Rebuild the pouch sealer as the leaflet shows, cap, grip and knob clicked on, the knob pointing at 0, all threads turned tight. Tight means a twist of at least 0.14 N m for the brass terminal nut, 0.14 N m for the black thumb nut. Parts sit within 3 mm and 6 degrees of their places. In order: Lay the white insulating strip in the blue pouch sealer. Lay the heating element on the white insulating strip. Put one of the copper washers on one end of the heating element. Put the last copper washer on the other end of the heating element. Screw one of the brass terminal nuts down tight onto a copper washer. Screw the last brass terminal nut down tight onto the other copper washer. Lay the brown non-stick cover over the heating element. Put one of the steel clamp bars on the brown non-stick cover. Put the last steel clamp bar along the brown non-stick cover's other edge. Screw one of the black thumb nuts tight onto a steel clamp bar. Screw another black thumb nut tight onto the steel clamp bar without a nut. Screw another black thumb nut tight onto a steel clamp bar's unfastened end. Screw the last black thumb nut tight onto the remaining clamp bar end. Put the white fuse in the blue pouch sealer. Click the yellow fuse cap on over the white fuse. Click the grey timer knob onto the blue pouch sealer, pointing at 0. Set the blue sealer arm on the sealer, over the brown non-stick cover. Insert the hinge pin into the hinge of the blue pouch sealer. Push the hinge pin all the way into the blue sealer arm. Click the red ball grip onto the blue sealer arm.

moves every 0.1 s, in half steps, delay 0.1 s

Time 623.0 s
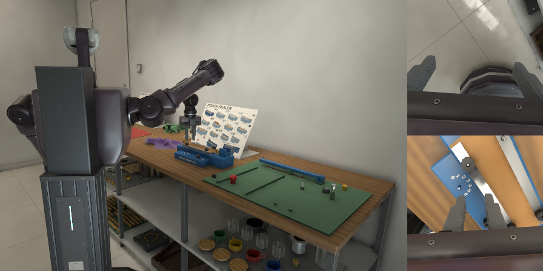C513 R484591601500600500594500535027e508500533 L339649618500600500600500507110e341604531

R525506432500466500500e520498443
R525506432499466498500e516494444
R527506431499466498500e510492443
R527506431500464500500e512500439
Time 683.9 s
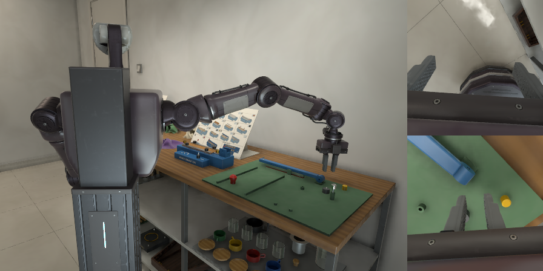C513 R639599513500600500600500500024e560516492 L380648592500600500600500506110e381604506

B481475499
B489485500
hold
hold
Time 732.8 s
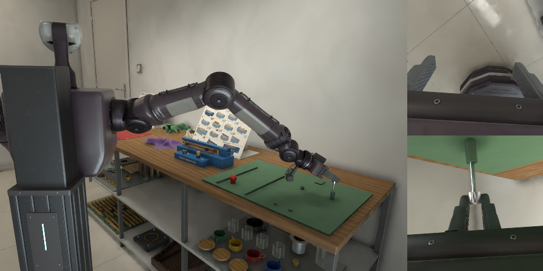C513 R625593487587550502497500600017e509511457 L332649594500600500600500506110e334604507

R467460509516506505500
R449476515523510508500e477488462
R438494520529514509500
R436504524533516511500
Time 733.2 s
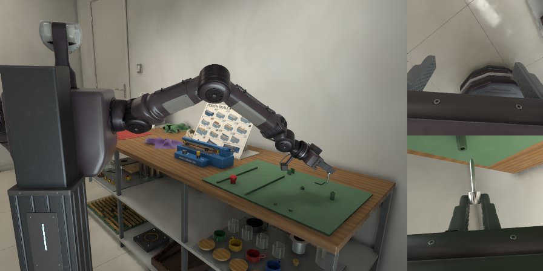C513 R616587490584553505503487599017e504508449 L332649594500600500600500506110e334604507

R436506524533516511500
R433504524530516510500
R432504522530516510500
R433504524531518512500
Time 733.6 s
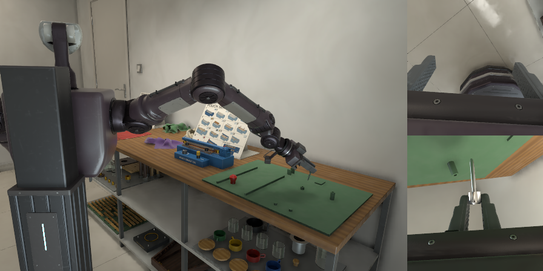C513 R602589495580559508517465592017e500508441 L332649594500600500600500506110e334604507

R435506523529518513500
R435506523529518513500
R435504523529518513500e490518475
R436504524528518512500e494524478
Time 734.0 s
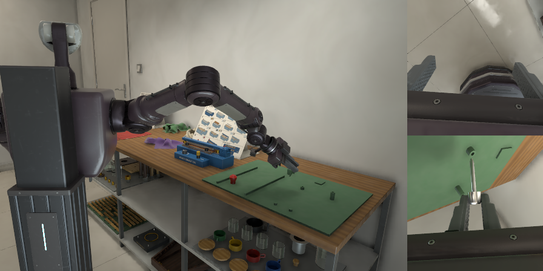C513 R587590500576564511533447578017e496510435 L332649594500600500600500506110e334604507

R438504528528518512500
R438504528528520514500
R438506528528520514500
R441504531527520513500
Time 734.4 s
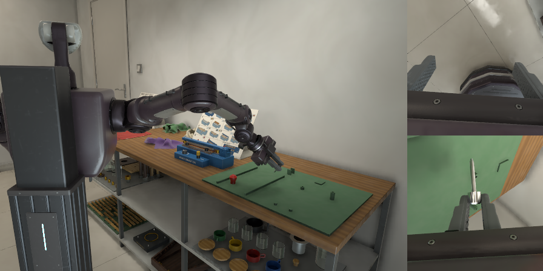C513 R574591506571569515550437560017e495515431 L332649594500600500600500506110e334604507

R444504531525520514500
R445504533526520516500
R443504534526522516500
R446504534525522514500
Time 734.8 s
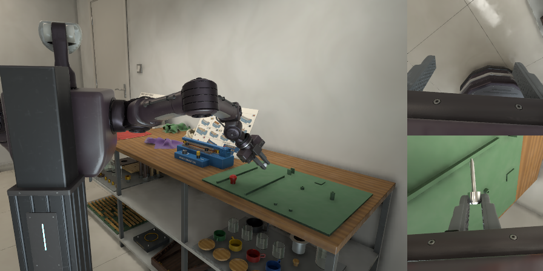C513 R559593514565574518566434534017e497518432 L332649594500600500600500506110e334604507

R447504536525522514500
R448504538525522517500
R449504539525522517500e523522521
R451504538523522515500e524524522
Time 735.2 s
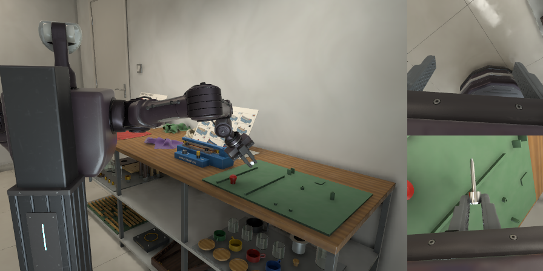C513 R550594522560577521577437513017e501522435 L332649594500600500600500506110e334604507

R452504540523522515500
R453502541523524518500
R452504543521524519500
R455504543522524516500
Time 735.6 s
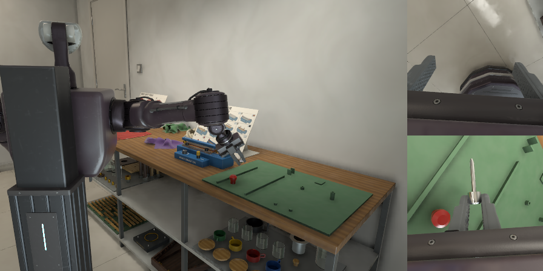C513 R539595531553581525584448489017e506525442 L332649594500600500600500506110e334604507

R456502545522524516500e522494541
R456502545520524517500e521486546
R456504545520524517500e520486547
R457504546521524519500e519498546
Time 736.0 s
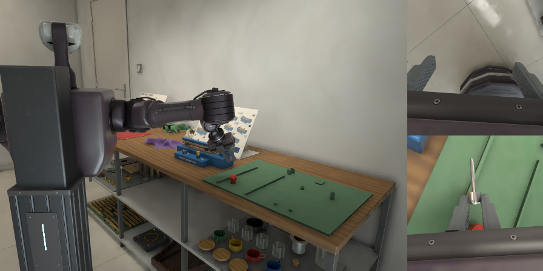C513 R530596541548583528586462466017e510524451 L332649594500600500600500506110e334604507

R457502546520524520500e520510547
R459502545519524519500e518506549
R459504545519524519500e515504548
R459504545519524519500
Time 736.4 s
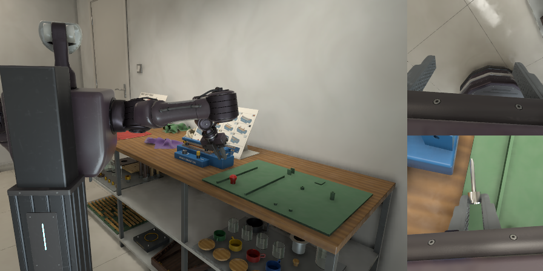C513 R520597551541585532582481446017e514525461 L332649594500600500600500506110e334604507

R460502544516524518500
R468500534513520515500
R475500523510514510500
R487498509506506505500
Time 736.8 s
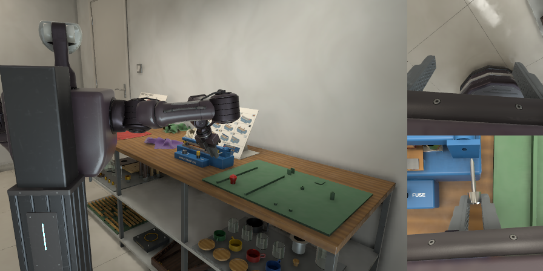C513 R512599560535587535572499431017e516528469 L332649594500600500600500506110e334604507

hold
R499498498500500500500
R499498498
hold
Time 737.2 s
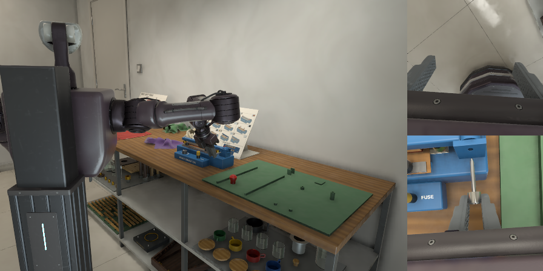C513 R512599561534587536572500431017e516528469 L332649594500600500600500506110e334604507

hold
hold
R500496500498502501500
R501496502497502502500
hold
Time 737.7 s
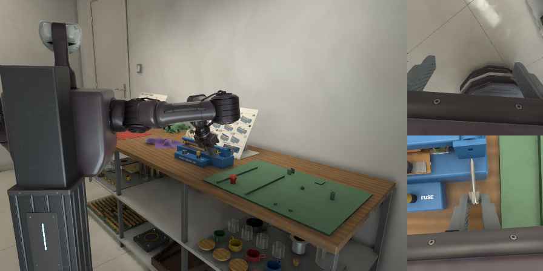C513 R512598561534587535572500430017e516529470 L332649594500600500600500506110e334604507

R500496500
R501496502
R506498505
R509498509
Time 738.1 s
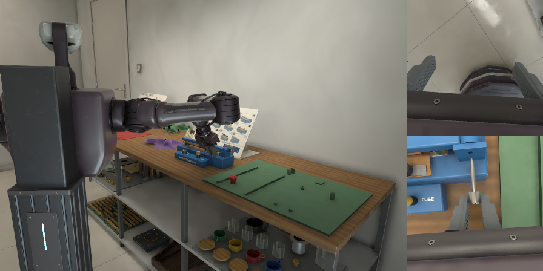C513 R513598562534588534572500430017e516529471 L332649594500600500600500506110e334604507

R510498510
R511498512
R519496519
R525498524
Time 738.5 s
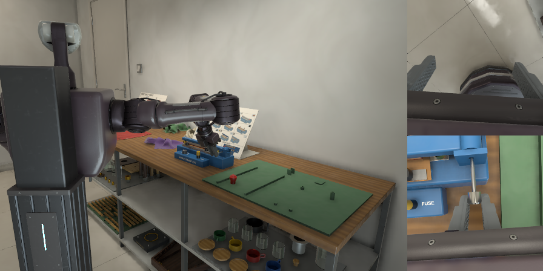C513 R514598563533588533572499430017e517530472 L332648593500600500600500506110e334604507

R527498527
R525498524
R524496522
R519498519
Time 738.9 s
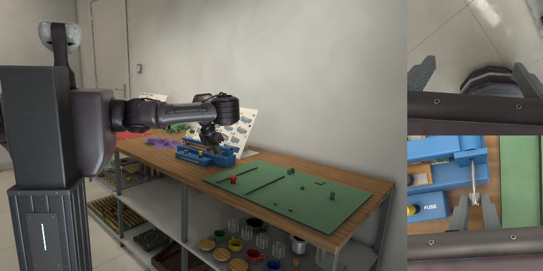C513 R519598568534588534571500430017e517531475 L332649594500600500600500506110e334604507

R511496512
R505496504
R500498500
R499498498
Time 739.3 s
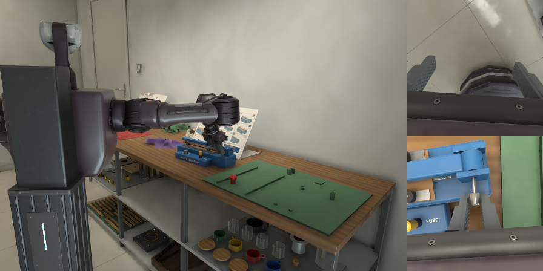C513 R522598571534588534572500430017e517531476 L332649594500600500600500506110e334604507

hold
R499498498500500500515
hold
hold
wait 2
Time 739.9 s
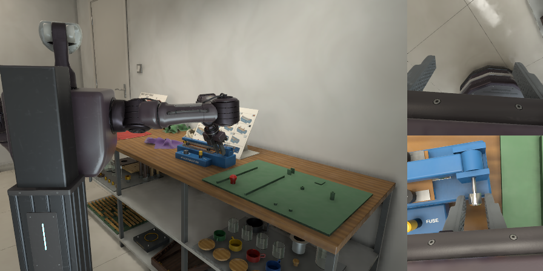C513 R522598571534588534572500430032e517531476 L332649594500600500600500506110e334604507

hold
R498496497
R495490494
R491482491
R490474490
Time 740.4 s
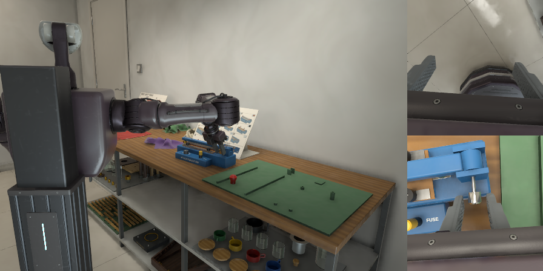C513 R521597570534588534572500430032e517531476 L332649594500600500600500506110e334604507

R489470488
R488468487
R488466484
R495464476494492499500e497484490
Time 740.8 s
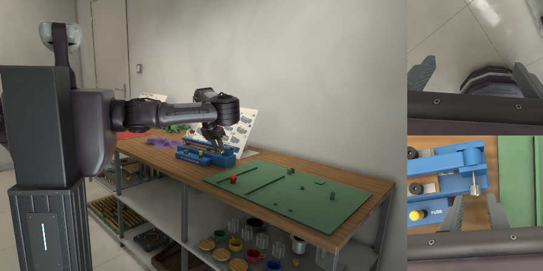C513 R519590568534588534572500430032e517530474 L332649594500600500600500506110e334604507

R502466466488484501500e494472482
R510484456481478501500e492462471
R512502449480472503500e486456468
R513510446480470503500e482450466
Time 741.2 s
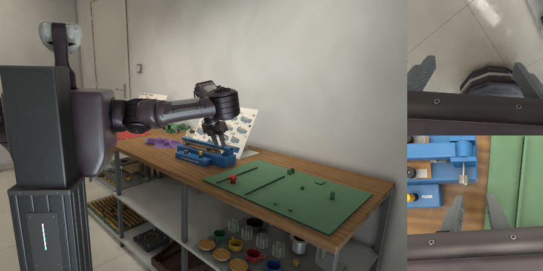C513 R521587559528592528582492443032e515522467 L332649594500600500600500506110e334604507

R513512446480468503500e479444468
R512512445481468504500e474440474
R512510445482468506500e473442480
R512510445482468506500e478458484
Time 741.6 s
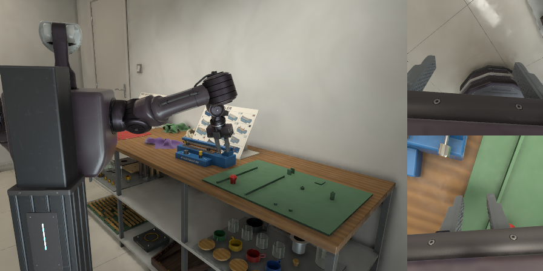C513 R525590546519596519594488470032e509509461 L332649594500600500600500506110e334604507

R513510446484468505500
R513512443485468506500
R513512443485468506500
R512510445483468507500
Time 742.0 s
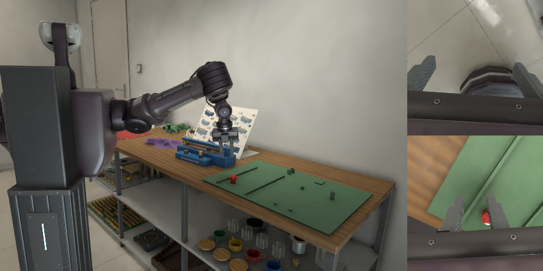C513 R528593536511599512599489492032e506504457 L332649594500600500600500506110e334604507

R513510446484468509500
R513510446487468509500
R511510447489470508500
R509506459490476507500
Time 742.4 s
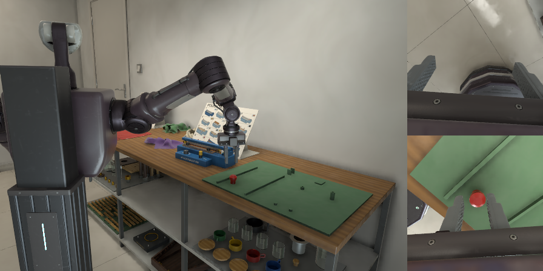C513 R531595524503600503599497517032e503501456 L332649594500600500600500506110e334604507

R506504471494482505500
R503502483497490502500
hold
hold
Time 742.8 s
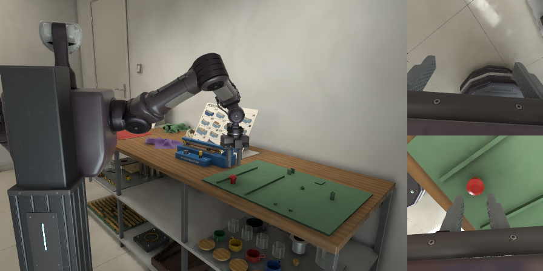C513 R532596520500600500597500525032e503500456 L332649594500600500600500506110e334604507

hold
hold
hold
R497500500
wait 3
R498496514500494500540
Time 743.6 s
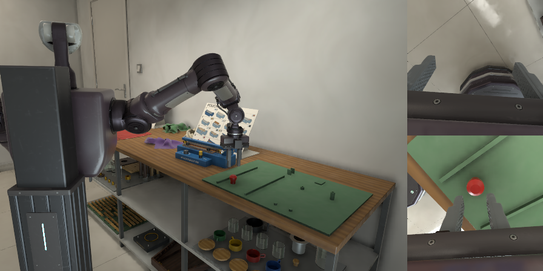C513 R532596521500600500597500525032e503500456 L332649594500600500600500506110e334604507

R498492534502490499540
R496490555502484499540
R496488572503478498540
R495486585502472496540
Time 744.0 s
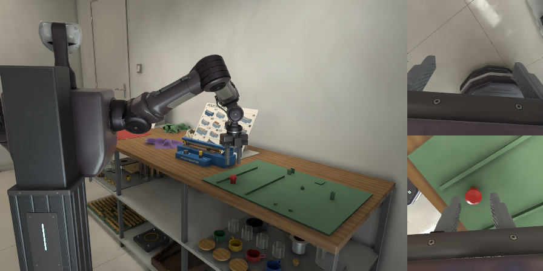C513 R531595530501600501594499535056e507502464 L332649594500600500600500506110e334604507

R494482594504470495540e514500577
R493482596504470495533e507496581
R492482597504470495500e507506581
R495484598504470495500e503508582
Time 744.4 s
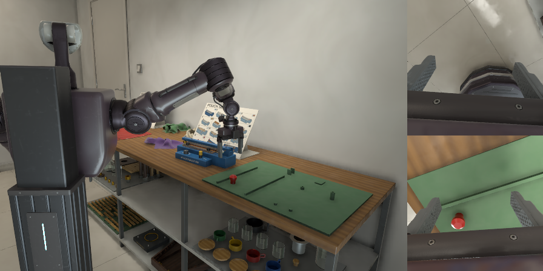C513 R530592551504600503584495555110e509502481 L332649594500600500600500506110e334604507

R495484595504470495500
R495484585504474495500
R493486572504478495500
R493488552502484496500
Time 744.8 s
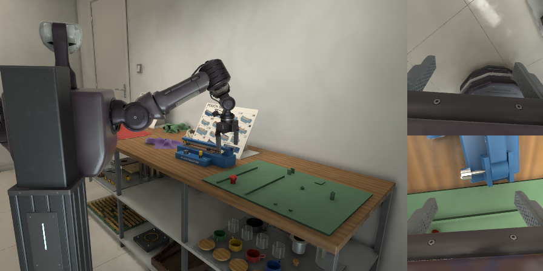C513 R529588573506600506569491572110e506501497 L332649594500600500600500506110e334604507

R495492534503488498500
R499494516
R500496503
hold
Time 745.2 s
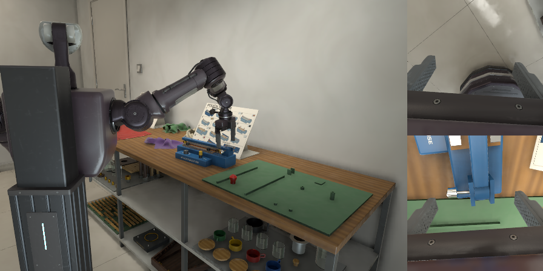C513 R529588578507599508565490576110e504500501 L332649594500600500600500506110e334604507

hold
hold
hold
R499496496
hold
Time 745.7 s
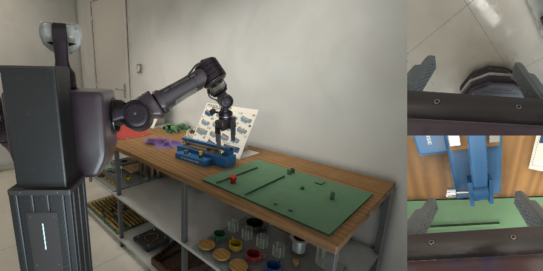C513 R528588578507599508565489575110e504500501 L332649594500600500600500506110e334604507

hold
hold
R500508497500502500500
R502520499500506500500
R502524499
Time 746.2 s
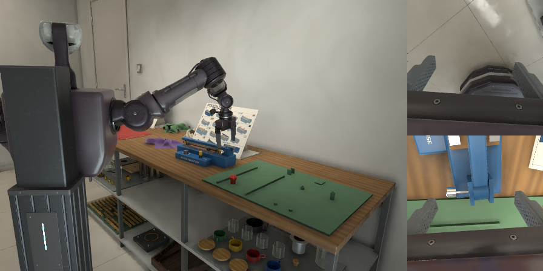C513 R529589578507599508566490575110e504501501 L332649594500600500600500506110e334604507

R500522500500502500500
R499520498
R499518498
R499510498
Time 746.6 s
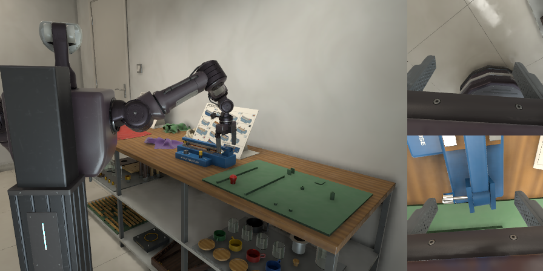C513 R529594578507599507567490574110e505504502 L332649594500600500600500506110e334604507

hold
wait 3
R498498497500500500494
hold
hold
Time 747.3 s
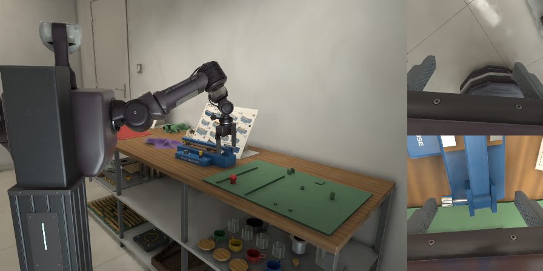C513 R529595578507599507567490574110e505504503 L332649594500600500600500506110e334604507

hold
R499496498500500500494
hold
R498498497500500500494
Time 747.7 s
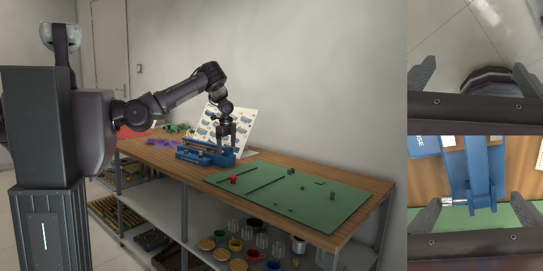C513 R529595578507600507567490574093e505504503 L332649594500600500600500506110e334604507

R498498497
R498498497502500499494
hold
R498496497500500500494
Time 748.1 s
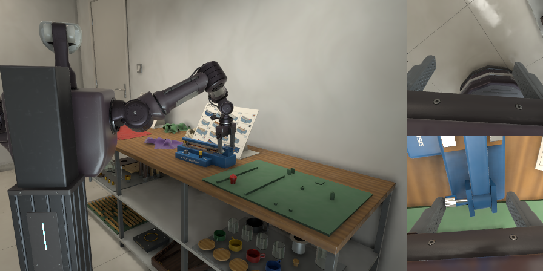C513 R529595578507599508567489574087e505504502 L332649594500600500600500506110e334604507

hold
R499498498500500500494
hold
R499498498500500500494
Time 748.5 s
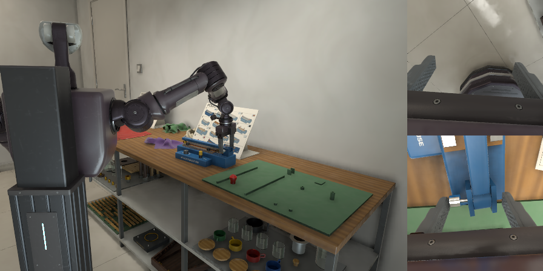C513 R529595578507599507567490574075e505504503 L332649594500600500600500506110e334604507

hold
R498496497500500500494
hold
R498498497502500499494
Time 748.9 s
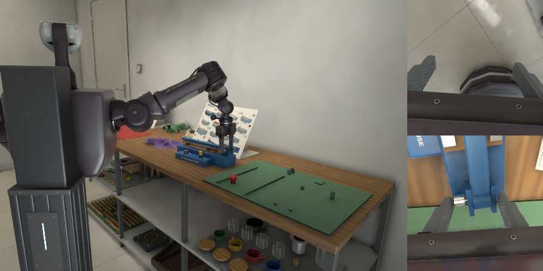C513 R529595578507600507567490574063e505504503 L332649594500600500600500506110e334604507

hold
R496498495500500500494
hold
R496498495500502500494
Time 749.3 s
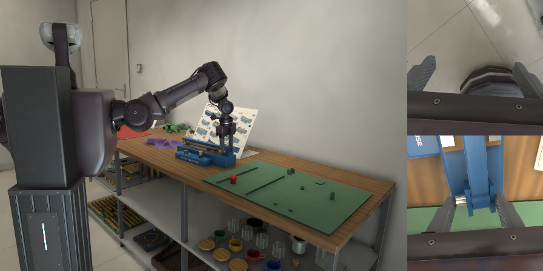C513 R530595579507599508567490574056e505504503 L332649594500600500600500506110e334604507

R496498495500502500500
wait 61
R496498495500502500513
hold
hold
hold
hold
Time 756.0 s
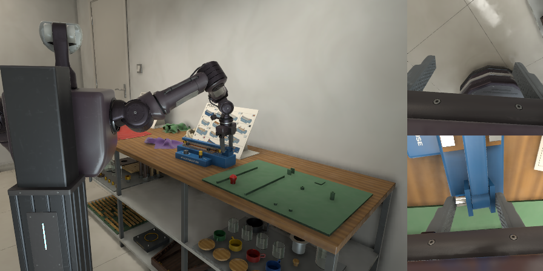C513 R529595578507599507567490574067e505504503 L332649594500600500600500506110e334604507

hold
hold
R498492497
R496484495
R496474495
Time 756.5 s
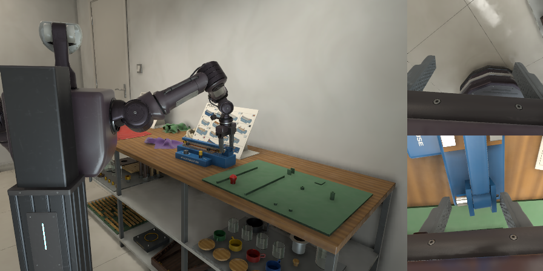C513 R529594578507599508567490573069e505503502 L332649594500600500600500506110e334604507

R496468495
R498464487
R499462471498498501500
R501474447498494501500
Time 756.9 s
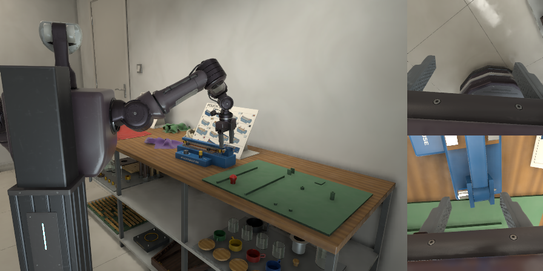C513 R529588576507599507567490573069e505500499 L332649594500600500600500506110e334604507

R502498422496492501500
R500514406494490502500e514504431
R500518401495490504500e507500425
R501518400495490504500e500496428
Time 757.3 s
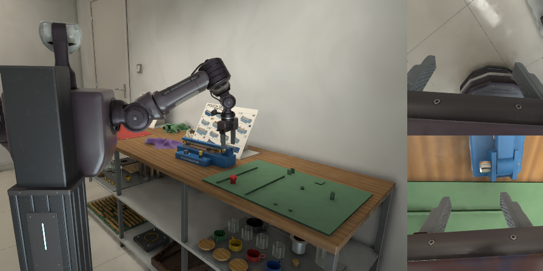C513 R530589557505600505561493579069e508501483 L333649594500600500600500506110e334604507

R501518400495490504500e491488433
R501518400495490504500
R501518400495490504500
R503516409497490502500
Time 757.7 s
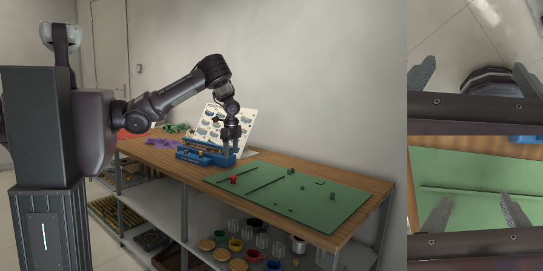C513 R531593538502600502556497583069e505498467 L332649594500600500600500506110e334604507

R502514422497492502500
R500510438497494502500
R500506456498496501500
R500502476
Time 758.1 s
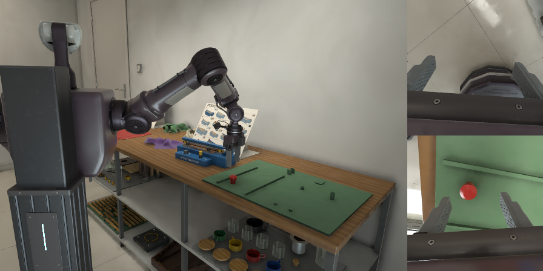C513 R532596522500600500551500586069e501495459 L332649594500600500600500506110e334604507

hold
hold
R499498498
hold
R498500497500498500479
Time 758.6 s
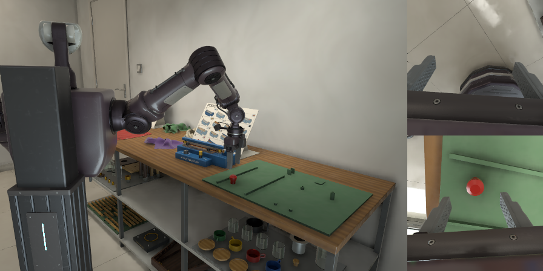C513 R532596521500600500551500586069e500495458 L332649594500600500600500506110e334604507

R499506498
R499514498
R499518498
R499518498500500500500
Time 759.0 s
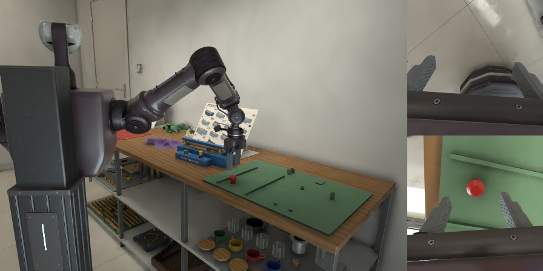C513 R532599520500600500550500586057e501496459 L332649594500600500600500506110e334604507

R499518498
R499518498
R499518498
R499520498
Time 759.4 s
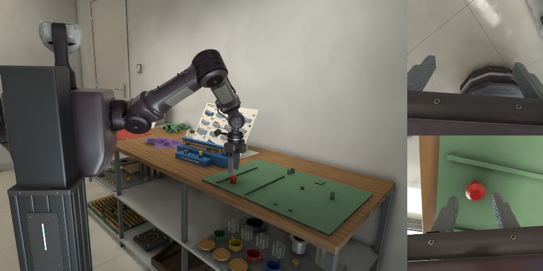C513 R532603521500600500550500586048e503498460 L332649594500600500600500506110e334604507

R499524498
R498526497
R498526497
R499522498
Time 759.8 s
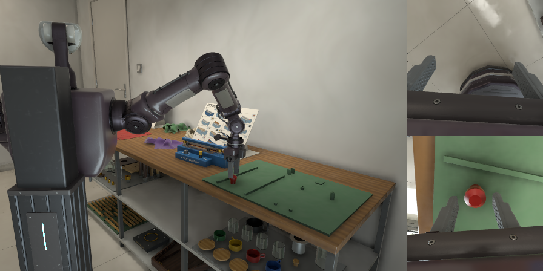C513 R532609520500600500550500587048e505500462 L332649594500600500600500506110e334604507

R499510498
hold
hold
hold
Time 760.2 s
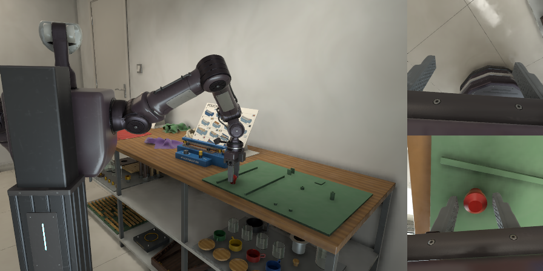C513 R532611520500600500550500587048e505501462 L332649594500600500600500506110e334604507

hold
hold
R498500501
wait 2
R498498497500500500460
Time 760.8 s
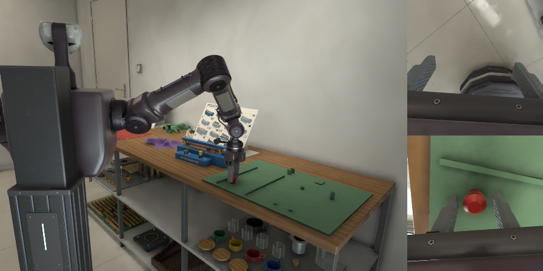C513 R532611521500600500550500587048e506501462 L332649594500600500600500506110e334604507

R498498497500500500460
R499498498500500500460
hold
R499498498500500500460
hold
